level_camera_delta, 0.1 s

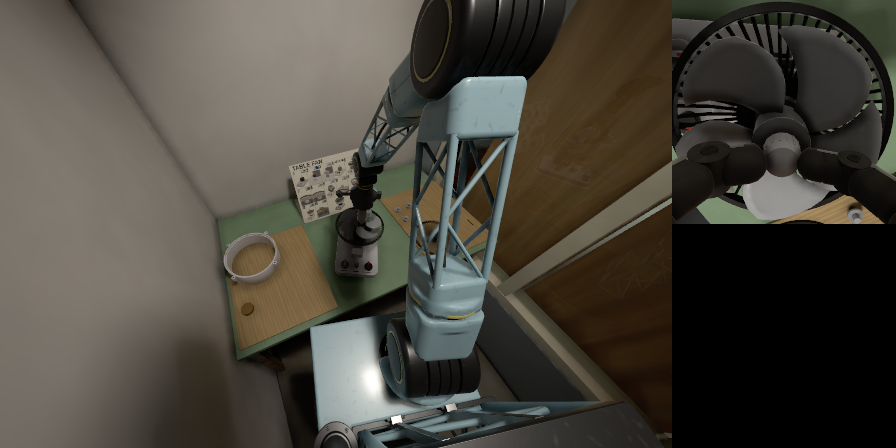R 103 718 607, 1 100 3, 8 -3 100, 19, tips 0 -24 157, 30 95 176, 0 19 160, -30 95 176. Base. Camera 1701, 0 78 62, 100 0 0

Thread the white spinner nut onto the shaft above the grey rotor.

R501501501500551500485t500508496i500500500m500487494 B500500500
